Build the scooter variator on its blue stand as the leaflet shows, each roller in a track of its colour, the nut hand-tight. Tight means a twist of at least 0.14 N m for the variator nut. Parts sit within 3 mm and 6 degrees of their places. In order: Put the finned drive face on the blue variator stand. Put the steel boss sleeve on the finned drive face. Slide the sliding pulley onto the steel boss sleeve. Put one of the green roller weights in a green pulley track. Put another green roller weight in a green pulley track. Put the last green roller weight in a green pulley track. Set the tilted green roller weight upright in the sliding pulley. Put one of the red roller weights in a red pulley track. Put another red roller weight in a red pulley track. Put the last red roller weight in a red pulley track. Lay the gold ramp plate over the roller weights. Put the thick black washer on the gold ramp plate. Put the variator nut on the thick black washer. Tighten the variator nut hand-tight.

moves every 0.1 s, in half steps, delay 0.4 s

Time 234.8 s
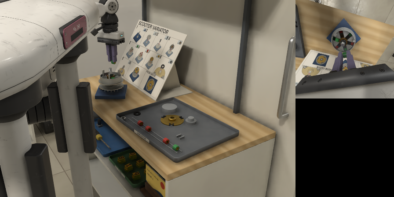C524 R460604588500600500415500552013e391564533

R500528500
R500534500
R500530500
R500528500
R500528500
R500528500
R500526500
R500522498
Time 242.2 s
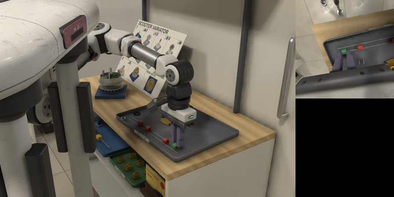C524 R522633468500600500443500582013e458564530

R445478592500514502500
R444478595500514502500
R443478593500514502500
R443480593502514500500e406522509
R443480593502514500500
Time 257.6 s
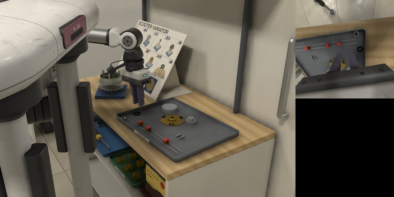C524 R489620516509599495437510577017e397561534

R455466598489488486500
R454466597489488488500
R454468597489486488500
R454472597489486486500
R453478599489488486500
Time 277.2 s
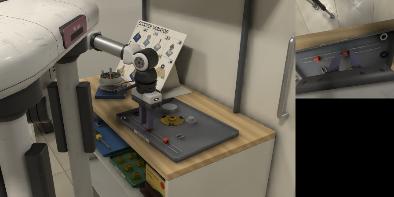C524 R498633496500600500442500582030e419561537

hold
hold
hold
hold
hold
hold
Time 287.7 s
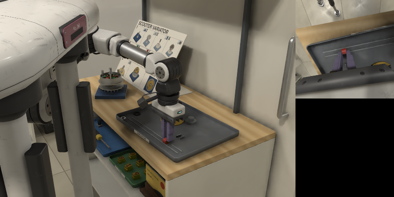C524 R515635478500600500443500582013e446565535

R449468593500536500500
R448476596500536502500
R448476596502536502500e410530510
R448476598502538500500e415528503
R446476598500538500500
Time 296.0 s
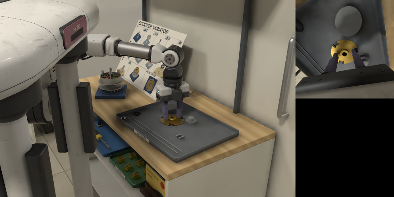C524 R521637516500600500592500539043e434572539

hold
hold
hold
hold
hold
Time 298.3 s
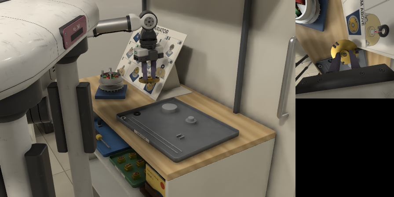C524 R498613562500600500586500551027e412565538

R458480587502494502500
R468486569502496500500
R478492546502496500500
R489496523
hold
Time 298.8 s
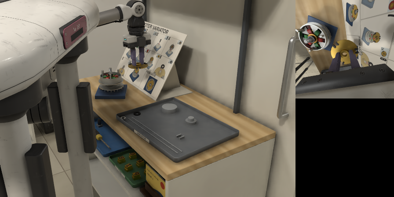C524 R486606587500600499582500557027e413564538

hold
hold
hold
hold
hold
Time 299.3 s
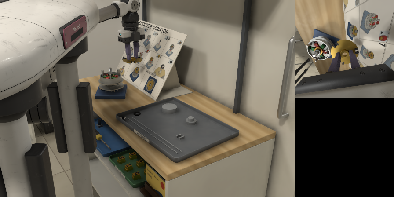C524 R481604598500600500580500559027e416564538

R481500488
R459500472
R431498456
R416498447
R414502448
R424508454
R450514468
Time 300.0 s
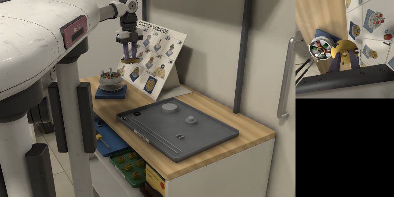C524 R477604595500600501580500559027e410564538

R474518483
R492520494
R498522498
R498522500
R498522500
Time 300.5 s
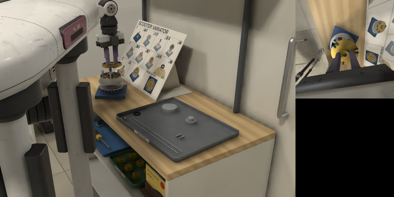C524 R458606584500600501580499559027e387564531

R500520500
R502518500
R500512500
hold
hold
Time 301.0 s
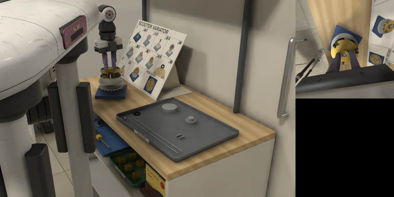C524 R457611583500600500580500559027e385566531

hold
R500500500500510500500
R500500500500518500500
R500500500500520500500
R500500502500516502500
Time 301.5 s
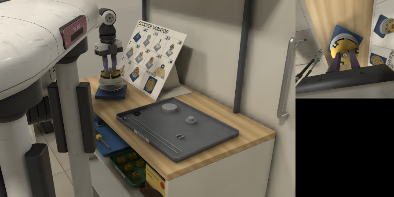C524 R457614583500600500581500559027e384567531

R500500502500510502500
R500500500500504500500
hold
hold
R500500500500500500511
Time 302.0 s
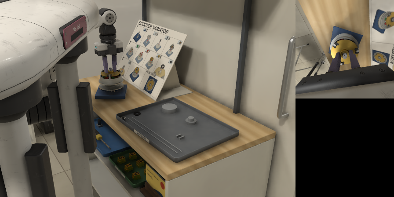C524 R457614583500600500588500548027e385568531

hold
hold
hold
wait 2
R500488500
R500468500
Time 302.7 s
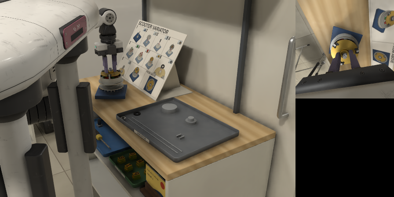C524 R457614583500600500588500548031e385568531

R509452486500500500505
R523450458500498500500
R538464432500496500500
R548490415500494500500
R553518408
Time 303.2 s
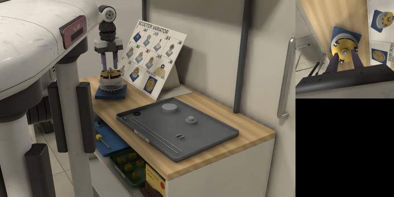C524 R457610583500600500588500548038e385567531

R553536408498496500500
R550548411498494500500
R546556416
R547562420500496500500
R546566422498496498500
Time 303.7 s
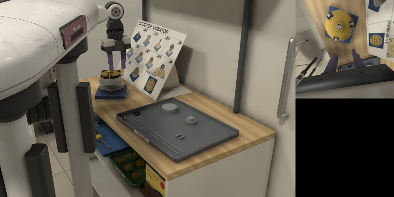C524 R468607564500600501586500550043e386562530

R544564422498496498500
R541562427500496500500
R535552437500496500500
R527538455
R517522474
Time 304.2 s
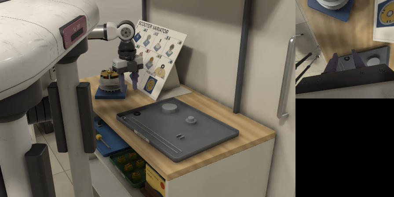C524 R481622543500600500584500554043e391564533

R506508488
hold
hold
hold
hold
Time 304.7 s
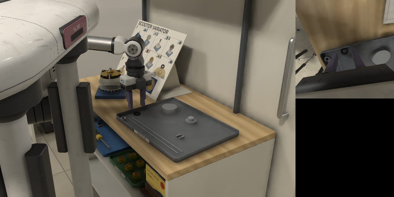C524 R488632530500600500583500556043e398567536

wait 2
R502516498500500500496
R502530498
R502534498
R500526498
R500516500
hold
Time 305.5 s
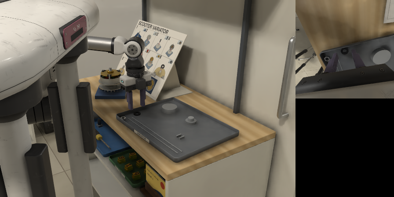C524 R488633530500600500583500556043e398568536

hold
R500498500500500500478
hold
hold
hold
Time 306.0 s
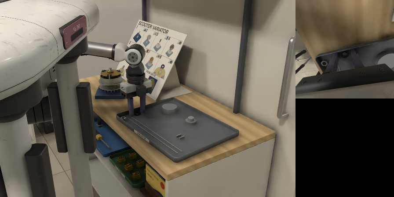C524 R488638530500600500583500556039e398570537

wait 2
R498482500500504500500
R497460505500510500500
R485438524500526500500
R474430547500540500500
R462430566500544500500
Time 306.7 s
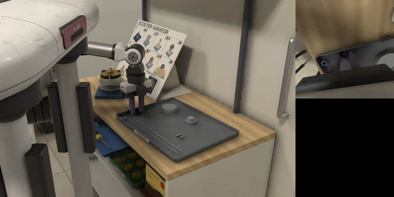C524 R488638530500600500583500556026e398570537

R458436575500542500500
R455440580500540500500
R453442582502542500500
R452446585502542502500
R452450587502544502500
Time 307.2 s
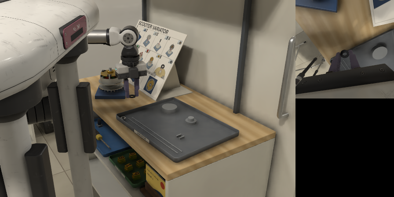C524 R482622540500600500595500531026e393567534

R450462589502550502500
R449474590502554500500e494504499
R450486587500550500500e494484493
R454492584502542502500e498478492
R464496566502530502500
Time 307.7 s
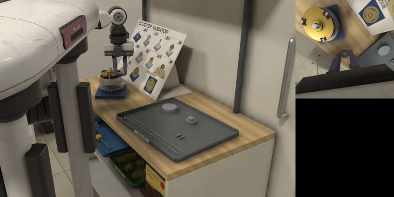C524 R469608562500600500600500493026e387566532

R475500545502518500500
R487502523
hold
hold
hold
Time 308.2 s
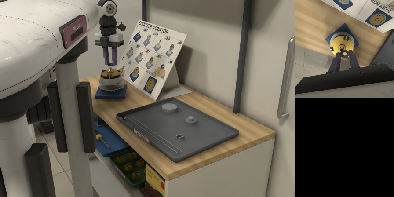C524 R458605582500600499591500458026e386565531

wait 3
R502510498
R503520497
R503526497
R502524500
R500522500
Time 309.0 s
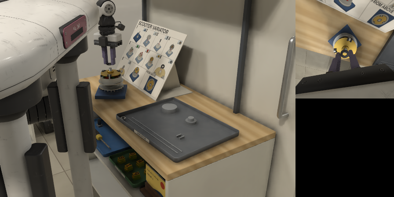C524 R457605583500600500590500457026e386565531

R498518500
R500510500
R500504500
hold
hold
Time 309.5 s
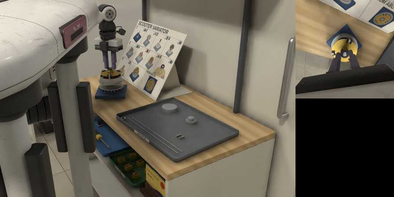C524 R457611583500600500590500457026e385568532

R500500500500502500512
hold
hold
hold
R500498500500498500500
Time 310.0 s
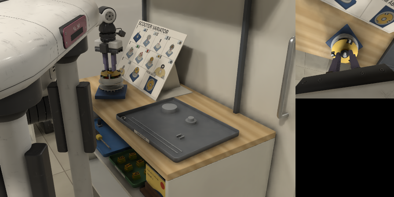C524 R457612583500600500590500456026e385569532

R500482500500494500500
R502466498500488500492
R504460489500468500500
R505466478500450500500
R512480460498438500500
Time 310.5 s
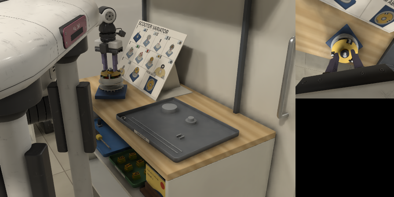C524 R457612583500600500590500456038e385569532

R516492445498436500500
R518504436498436500500
R518508434500436500500
R517512439498434500500
R516514443498434500500
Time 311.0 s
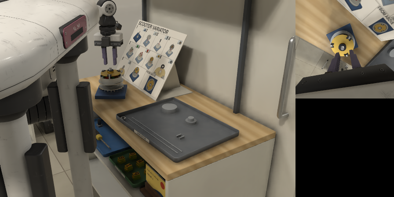C524 R459604579500600500599500487030e385563530

R515518447498434498500
R513520450500434498500e491506498
R514524445500434500500e495514503
R517530441498436500500e497510503
R520536434498436500500e499516506
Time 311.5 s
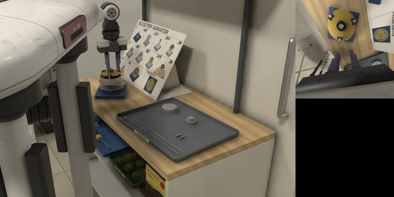C524 R463606563499600500590500543030e382558526

R519538432498434498500e499516506
R518538436500434498500e502502502
R517536441500434500500e505504505
R518534443498434500500e509518512
R516534443498434498500e510508508
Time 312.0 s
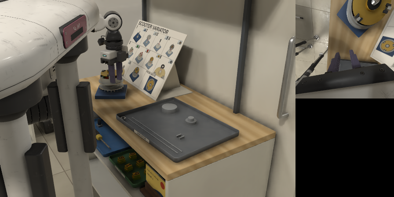C524 R467613548499600500552500585030e381559526

R516534445500434500500e511490504
R516532443500436500500e519504510
R516532445498438500500e518520516
R513530450498442500500e518514514
R512524462500454500500
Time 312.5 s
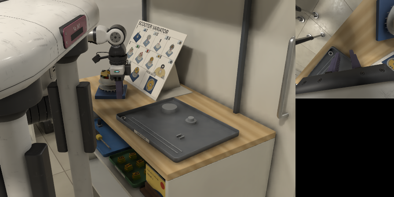C524 R472623533500600500496500600030e382561528

R508514473500470500500
R503508487500484500500
hold
hold
hold
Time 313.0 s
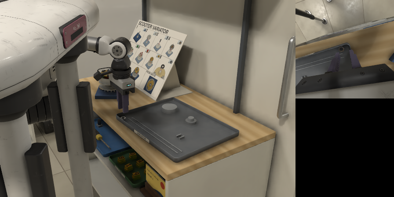C524 R476630520500600500447500585030e387562531

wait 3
R500514498500500498497
R500528498
R500532500
R500526500
R500516500
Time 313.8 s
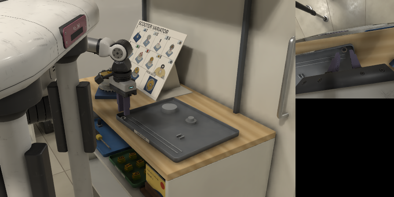C524 R476631518500600500442499581030e388561531

hold
hold
R500500500500500500485
hold
hold
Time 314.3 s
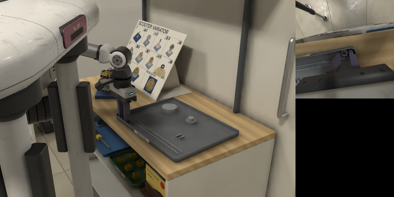C524 R476637518500600500442500581027e388564532

hold
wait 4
R500482500500496500500
R500466502500486500500
R498458509500468500500
R494460518498450500500e490494492
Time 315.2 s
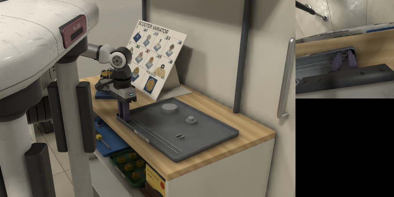C524 R476638518500600500442500581021e388564532

R488458536498438500500e480510494
R485458551500436500500e477500489
R482458564500436500500
R479460568500436502500e481492488
R479462570500434500500e485508495
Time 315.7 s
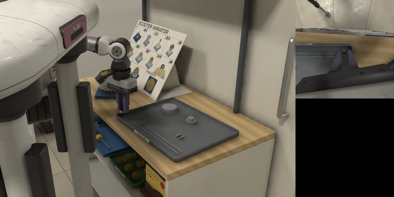C524 R475629520500600500422500563021e387561530

R480466566500434500500e488502494
R480466564500436500500
R480466566500436500500
R479464572500436500500e498502500
R478464575500436500500e501512506
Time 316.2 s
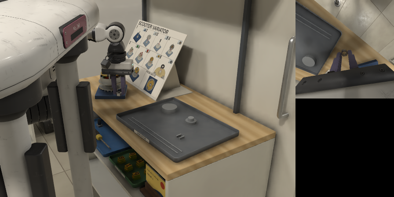C524 R470619537500600500400500510021e381561527

R479470570500436500500
R482474564500434502500
R484480555500434502500
R485486551500436500500
R485490553500436500500e507502505
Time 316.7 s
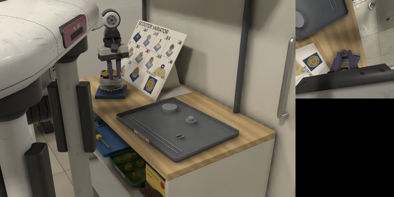C524 R465610555501600500411500454021e380560526

R483494559500436500500e509520514
R482498566500438500500e513516513
R481498568500444500500e514504509
R484498555500456500500
R487498540500470500500
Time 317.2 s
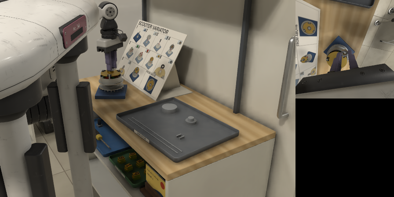C524 R461606569500600500452500412021e382556526

R493500522502484500500
hold
hold
hold
hold
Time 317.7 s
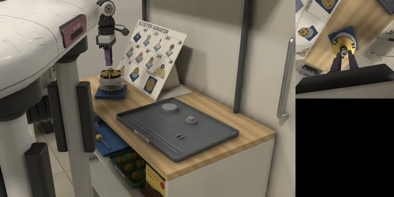C524 R456605583500600499490499401021e386558528

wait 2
R500508500
R500516498
R498518498
R498516500
R500516502
R500514500
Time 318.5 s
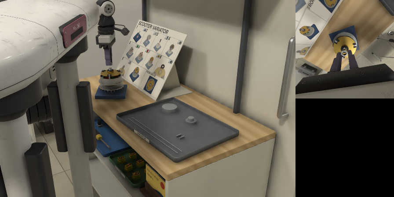C524 R456606583500600500490500400021e385558528

R500508500
hold
hold
R500504502500546500500
R501504504500590500500
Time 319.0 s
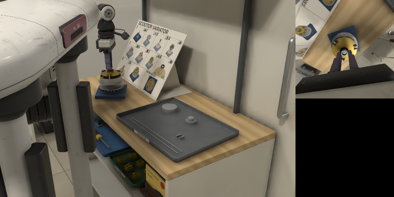C524 R456610583500600500490500400021e385560529

R501504506502612502500
R503504505502614502500
R503506503502616500500
R505506503502616500500
R504506501502616500500
R504506501500616500500
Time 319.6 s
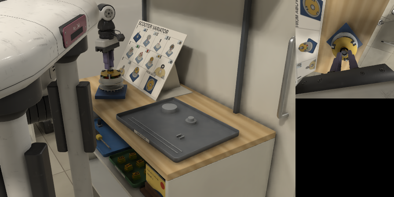C524 R456610584500600500444500417021e385562530

R504506501500616500500
R504506499502616500500
R504506499502616500500e500508502
R503506497502616500500e500494498
R502506498500616500500
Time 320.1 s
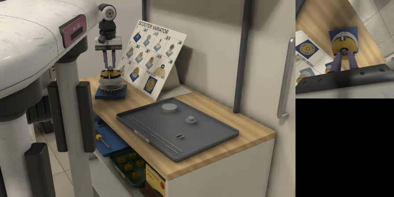C524 R457610584500600500400500503021e386567532

R501506496500616500500
R499506496502616502500
R499506496502616502500e495496497
R497506497502614500500
R497506497500614500500
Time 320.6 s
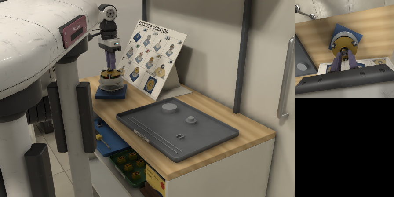C524 R458610583500600500450500587021e386568532

R495506497500616502500
R495506497502616502500e495496497
R496506499502616500500e494484493
R494506499500616500500
R494506499500616500500
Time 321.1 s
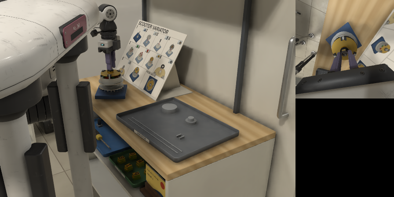C524 R458610582500600500547500588021e386570532

R494506501502616500500e496508501
R494506501502616500500e495490495
R495506503502608502500
R497504503500570502500
R498504502500528500500
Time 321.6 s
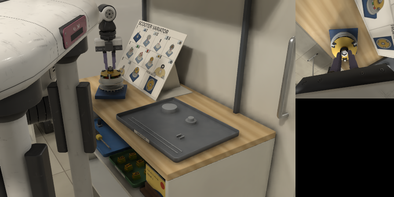C524 R457610582500600500600500506021e385570532

R498504500500506500500
hold
hold
R500500500
hold
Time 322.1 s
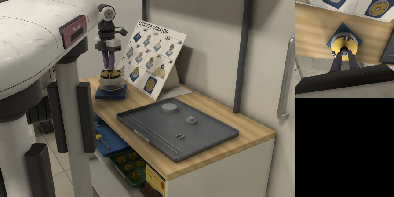C524 R457610582500600500580500439021e384569532

hold
hold
R500500500500500500510
R500500500500500500507
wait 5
R501502504
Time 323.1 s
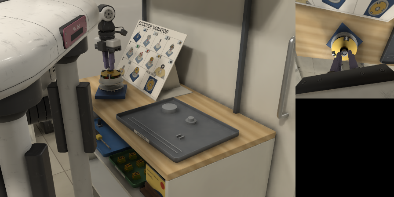C524 R457610582500600500579500439027e384569532

R504504507500496500500
R504504507500464500500
R503502503500424500500
R500500500498396500500
R500498498498390500500
R500500500498390500500
R500500500500390500500
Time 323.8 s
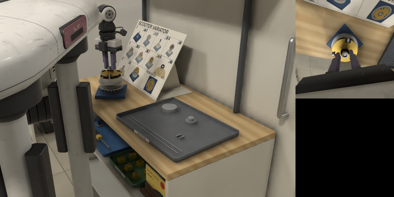C524 R457611583500600500588500453028e385569532

R500498500500388500500
R500498500500388500500
R502500500500390498500
R500500500498390498500
R500500500498388498500
